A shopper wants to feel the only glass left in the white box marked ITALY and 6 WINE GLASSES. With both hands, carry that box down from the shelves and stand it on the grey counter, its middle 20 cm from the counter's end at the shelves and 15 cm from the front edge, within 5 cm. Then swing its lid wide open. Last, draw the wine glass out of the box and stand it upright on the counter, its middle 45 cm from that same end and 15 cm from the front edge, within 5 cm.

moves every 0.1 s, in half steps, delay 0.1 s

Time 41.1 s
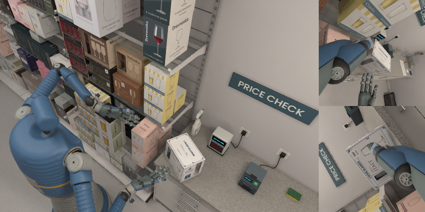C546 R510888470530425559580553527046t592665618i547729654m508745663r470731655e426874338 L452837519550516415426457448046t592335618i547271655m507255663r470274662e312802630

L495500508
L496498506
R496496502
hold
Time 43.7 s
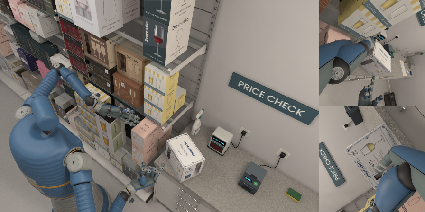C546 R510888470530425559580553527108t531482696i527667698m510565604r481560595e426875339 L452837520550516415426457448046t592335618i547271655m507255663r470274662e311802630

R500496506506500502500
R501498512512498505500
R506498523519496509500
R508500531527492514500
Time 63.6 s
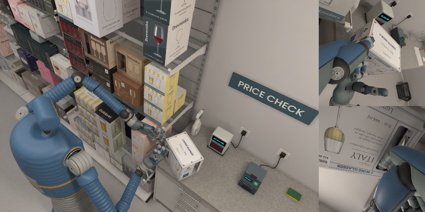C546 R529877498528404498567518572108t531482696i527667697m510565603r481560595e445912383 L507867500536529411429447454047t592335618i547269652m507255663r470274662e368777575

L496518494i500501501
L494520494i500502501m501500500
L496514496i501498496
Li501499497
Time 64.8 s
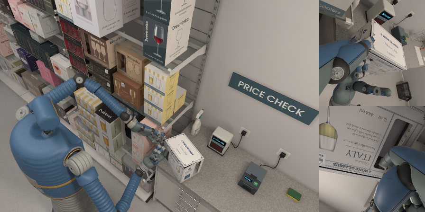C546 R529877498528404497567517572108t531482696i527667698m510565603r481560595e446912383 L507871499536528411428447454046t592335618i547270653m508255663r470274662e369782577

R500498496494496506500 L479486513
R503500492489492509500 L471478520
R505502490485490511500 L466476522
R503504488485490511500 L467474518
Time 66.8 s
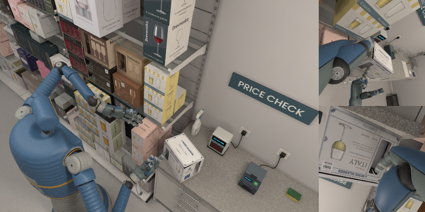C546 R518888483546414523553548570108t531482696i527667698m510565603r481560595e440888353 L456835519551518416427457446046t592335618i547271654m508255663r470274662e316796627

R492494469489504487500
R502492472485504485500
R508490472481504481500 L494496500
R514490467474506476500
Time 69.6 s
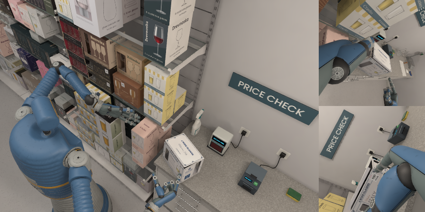C546 R535880445498492600600506503108t531482696i527667698m510565603r481560595e428830328 L453834519550516415426457448046t592335618i547271654m508255663r470274662e312797628

R520488499483502487500
R527488510483502487500
R537490519481502487500
R544490527479502484500
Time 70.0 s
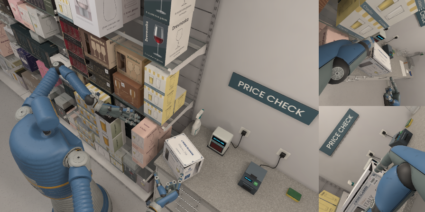C546 R539879446498502600600499502108t531482696i527667698m510565603r481560595e430829329 L453834519551516415426457448046t592335618i547271654m508255663r470274662e312797628

R554490534475502484500
R554490534475502486500
R546490531479502488500
R531492520485502491500e537494515
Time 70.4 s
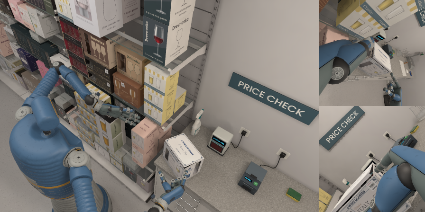C546 R548879452498516599600491503108t531482696i527667698m510565603r481560595e436828331 L453834519551516415426457448046t592335618i547271654m508255663r470274662e312797628

Re521502510
hold
R498494500
hold
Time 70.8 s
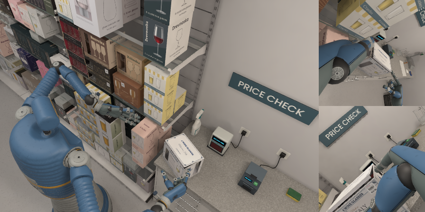C546 R551879453499520598599489503108t531482696i527667698m510565603r481560595e438827332 L452834519550516415426457448046t592335618i547271654m508255663r470274662e312797628

R498496500
hold
hold
R491496507500498500500
R487494517500496500500
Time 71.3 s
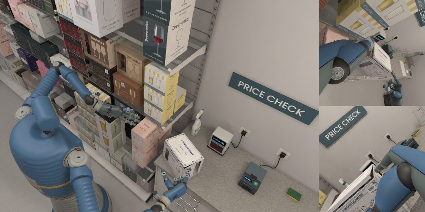C546 R551879453499519598599489503108t531482696i527667698m510565603r481560595e438828332 L453834519551516415426457448046t592335618i547271654m508255663r470274662e312797628

R484492523
R484492523500496502500
R489492515504496504500
R491492507508496505500
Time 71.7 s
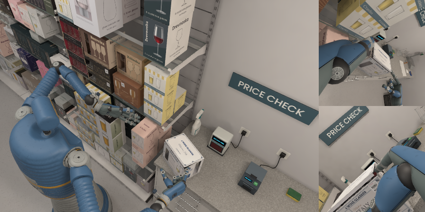C546 R549879457497519598599490505108t531482696i527667698m510565603r481560595e439828332 L453834519550516415426457448046t592335618i547271654m508255663r470274662e312797628

R496490502516498507500
R496488500521498512500
R496486500529498518500
R496484502535496521500e535510517
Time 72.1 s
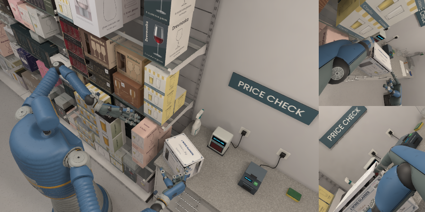C546 R548877457495508600600496505108t531482696i527667698m510565603r481560595e440829333 L453834519550516415426457448046t592335618i547271654m508255663r470274662e312797628

R496484502538496523500
R496484502537496521500
R498484502533498518500
R496484504525498514500
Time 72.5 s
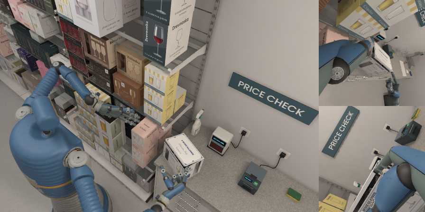C546 R548874458493487599599506508108t531482696i527667698m510565603r481560595e444831335 L453834519551516415426457448046t592335618i547271654m508255663r470274662e312797628

R495480508521496512500
R497478512515494509500
R499472516512492505500
R501468518508492503500
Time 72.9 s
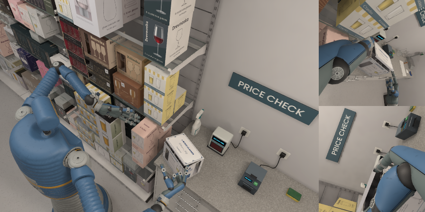C546 R548870459492476597599511511108t531482696i527667698m510565603r481560595e447833336 L452834519551516415426457448046t592335618i547271654m508255663r470274662e312797628

R505464516502492498500
R509460515498492498500
R515454513492494493500
R521448516489494491500
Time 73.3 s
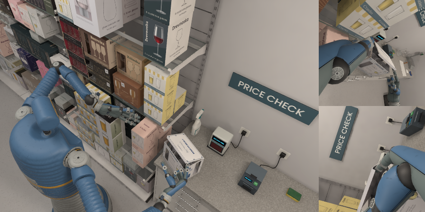C546 R550865462487476596598511516108t531482696i527667698m510565603r481560595e449831337 L453834519550516415426457448046t592335618i547271654m508255663r470274662e312797628

R533436518483492487500
R545424521479490484500
R555420522477488482500
R560424526475488482500
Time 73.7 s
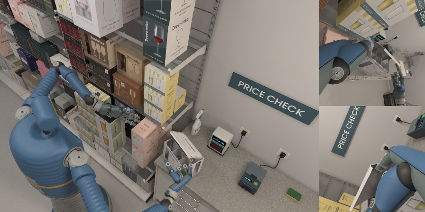C546 R556855465480488597598505521108t531482696i527667698m510565603r481560595e453824340 L453834519551516415426457448046t592335618i547271654m508255663r470274662e312797628

R564432527475490484500
R566438529477490484500
R570446531477492484500
R572454533477492484500e572484559
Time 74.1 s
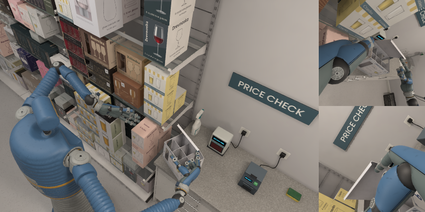C546 R567846470472504596596500528108t531482696i527667698m510565603r481560595e463819347 L453834519551516415426457448046t592335618i547271654m508255663r470274662e312797628

R574462535477492486500
R576470535477492486500
R576478537477494486500
R576486537479494486500
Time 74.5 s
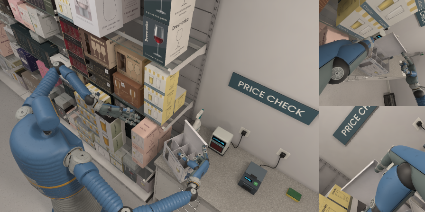C546 R579843475466520592593497536108t531482696i527667698m510565603r481560595e474818357 L453834519551516415426457448046t592335618i547271654m508255663r470274662e311797628

R576494537477494486500
R576500537477494488500
R568504533479496488500
R552504528485498491500
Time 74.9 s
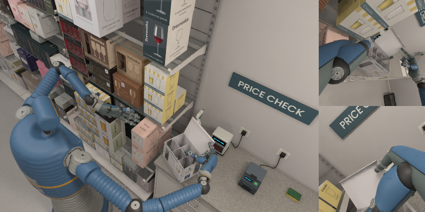C546 R592844481462534586591497541108t531482696i527667698m510565603r481560595e486826371 L453834519551516415426457448046t592335618i547271654m508255663r470274662e311797628

R531502518490500493500
hold
hold
hold
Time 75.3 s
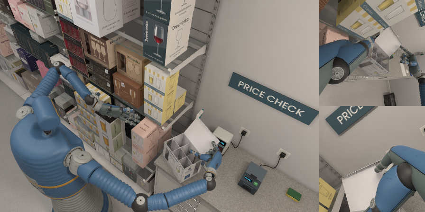C546 R596845483462539584591496542108t531482696i527667698m510565603r481560595e490828376 L453834519550516415426457448046t592335618i547271654m508255663r470274662e311797628

R494496500
hold
hold
hold
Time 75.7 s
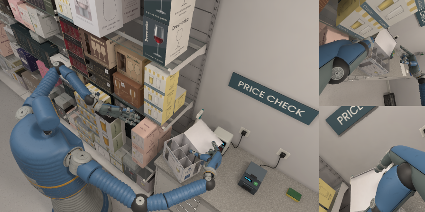C546 R596845483463538585591496542108t531482696i527667698m510565603r481560595e490828376 L453834519551516415426457448046t592335618i547271654m508255663r470274662e311797628

hold
hold
hold
R492494503496498496500t495514502i500494502m501505516r500504512
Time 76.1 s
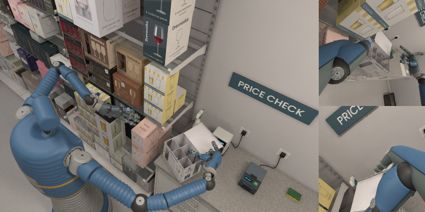C546 R596845483463538585591496542108t531482696i527667698m510565603r481560595e490828376 L453834519551516415426457448046t592335618i547271654m508255663r470274662e311797628

R485492509493496491500t495519502i500489502
R475488516487492487500t496517501i500489502
R466486524481488483500t499511500i500488500m500502504
R458484531475484478500t500511500i500489500m500501501
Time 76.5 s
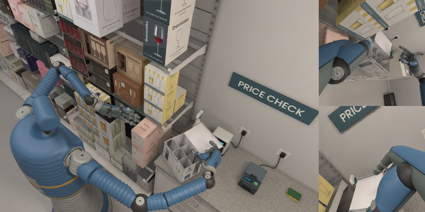C546 R594845485462546581589493545083t526502698i527653700m511570619r481564606e490827376 L453834519550516415426457448046t592335618i547271654m508255663r470274662e311797628

R453484535472482474500t500514500i499489500
R449484538470480472500t500513500i500488500
R449484538470480472500t500510500i500489500
R449484538470478472500t500509500i500489500
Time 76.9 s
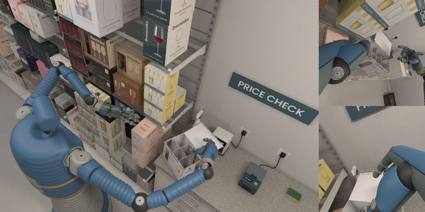C546 R587844491463564568582489555061t526517698i527638700m511570620r481564606e491826377 L453834519550516415426457448046t592335618i547271654m508255663r470274662e311797628

R447486538470478472500t500508500i500489500
R447486540470478472500t500508500i500489500
R445486540470478472500t500508500i500488500
R445486540470480472500t500509500i500488500
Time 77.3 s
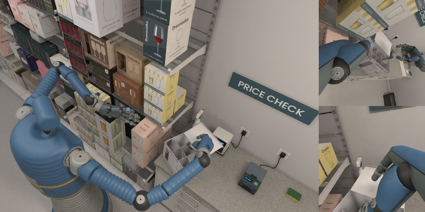C546 R579844496467580551573487567045t526527698i527624700m511570620r481564606e492826381 L453834519550516415426457448046t592335618i547271654m508255663r470274662e311797628

R445490538470480472500t500509500i500488500
R447498536470480474500t500509500i501487500e523502540
R450508530470478474500t500510500i501487500e519506537
R452524525472478474500t500512500i501487500
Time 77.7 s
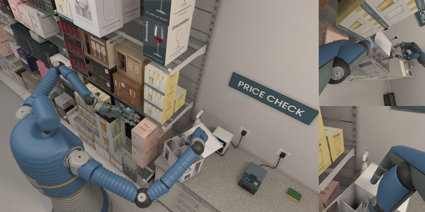C546 R571844501477592533564489576026t526538698i528609700m511570619r481564606e494825384 L452834519550516415426457448046t592335618i547271654m508255663r470274662e311797628

R453540519472478474500t500512500i501493500
R453558513470480474500t500510500i501494500
R454572505470480474500t500502499i500495499
R458578499472480476500t501508497i502486497m500500496r500501497
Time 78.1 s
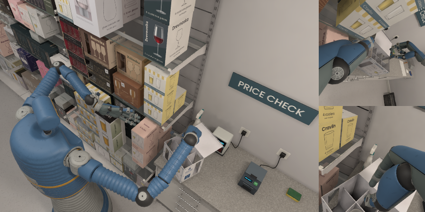C546 R565854502489598514554494584009t527550698i529600700m511570620r481564606e495825385 L453834519550516415426457448046t592335618i547271654m508255663r470274662e312797628

R464578495477482480500t500502499i500497499m500500499r500501500
R472566494481486485500t500510498i501493498m500500497r500500497
R478550494487490489500t501514497i502490497m500500495r500500495
R486528497t499496501i499504501m500500502r500499501
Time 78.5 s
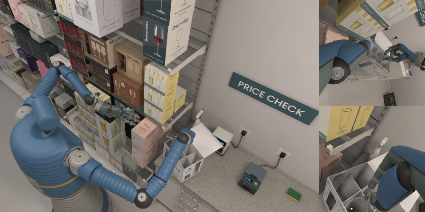C546 R561866501499600501546499589000t527559695i530589697m511570616r481565603e493826382 L453834519550516415426457448046t592335618i547271654m508255663r470274662e312797628

Rt500498501i500501501m500500501r500500501
R494500500t499490503i498511503m500500504r500500505
Rm500500502
hold
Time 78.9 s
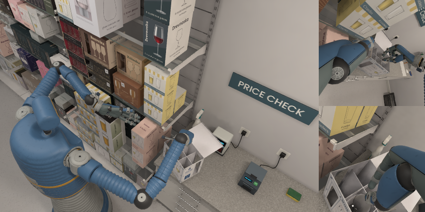C546 R561868501500600500545500589004t527553698i529596699m511570618r481565606e493826382 L453834519550516415426457448046t592335618i547271654m508255663r470274662e312797628

hold
R494510500
R492526499
R492544497
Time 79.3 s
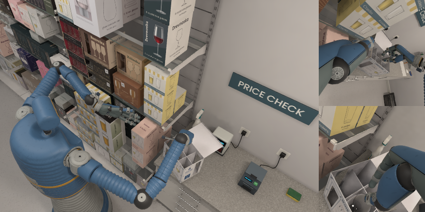C546 R560869501500600500545500589006t526552698i529597700m511570619r481565607e493826382 L453834519550516415426457448046t592335618i547271654m508255663r470274662e312797628

R494550498
R496550498
R496542498
R496526500
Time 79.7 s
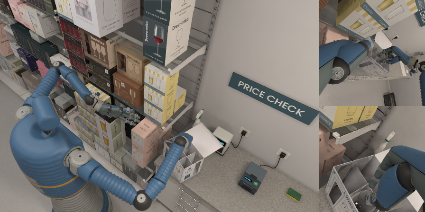C546 R560878501500600500545500589006t526552698i529597700m511570619r481565607e492827380 L453834519550516415426457448046t592335618i547271654m508255663r470274662e312797628

hold
hold
hold
Rt500505500i500497500
Rt500506500i500496500
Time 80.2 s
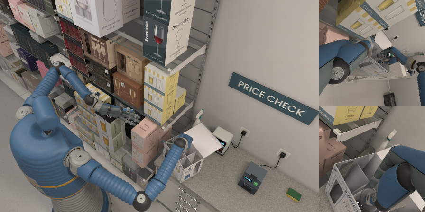C546 R560880501500600500545500589006t526552698i529597700m511570619r481565607e492827379 L453834519550516415426457448046t592335618i547271654m508255663r470274662e312797628

hold
Rt500505500i501496500
Rt500504500i501496500
Rt500504500i501496500
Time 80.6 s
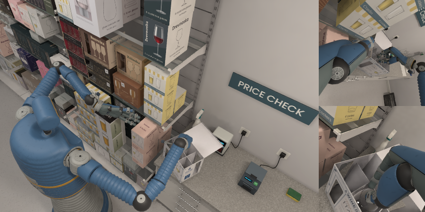C546 R560880501500600500545500589000t527559698i530593700m511570619r481565607e492827379 L453834519550516415426457448046t592335618i547271654m508255663r470274662e312797628

Rt500504500i500501500
Rt499504500i499502500
Rt499504500
Rt500501499i500496499m500500499r500500499
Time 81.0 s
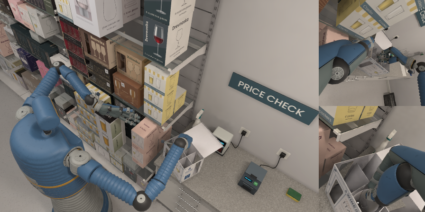C546 R560880501500600500545500589000t526563698i530593700m511570619r481565607e492827379 L453834519550516415426457448046t592335618i547271654m508255663r470274662e312797628

Rt501504498i501491498m500500496r500500496
Rt501508497i502488497m500499495r500500495
Rt501509497m500499495r500500495
Rm500500495r500500495
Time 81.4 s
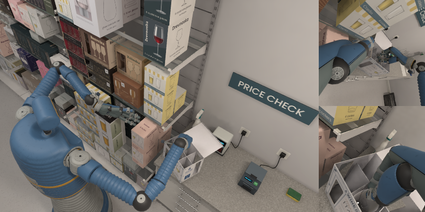C546 R560880501500600500545500589000t526564697i530589700m511570615r481565602e492827379 L453834519550516415426457448046t592335618i547271654m508255663r470274662e312797628

Rt501509497m500500495r500501495
Rm500500495r500501495
Rm500500495r500501496
R496488500m500500495r500501496
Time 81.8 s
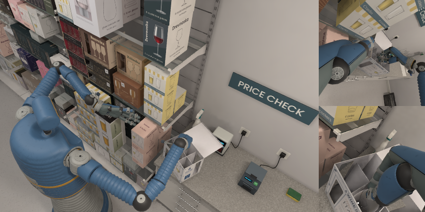C546 R560880501500600500545500589000t526565697i530589700m511570609r481566596e492827379 L453834519550516415426457448046t592335618i547271654m508255663r470274662e312797628

R496474500m500500495r500501496
R496454500m500501496r500501496
R496434500
R496414500m500502497r500502498
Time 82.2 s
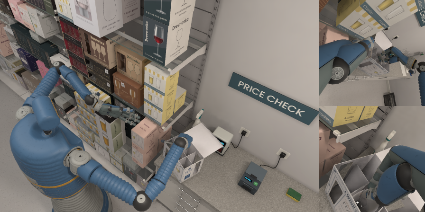C546 R560876500500600500545500589000t526564697i530589700m511570603r481567591e492826380 L453834519550516415426457448046t592335618i547271654m508255663r470274662e312797628

R496396500e522498536
R496380500e525498544
R496370500e528496552
R496366502498498500500
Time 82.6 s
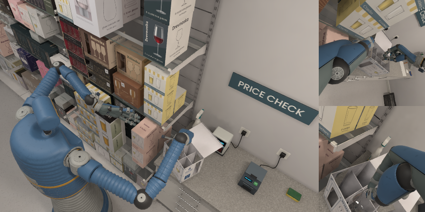C546 R560861500500600501545499589000t526564697i530589700m511572601r481569590e494825384 L453834519550516415426457448046t592335618i547271654m508255663r470274662e312797628

R496364500
R496364500
R496364500 L496498500
R496372500
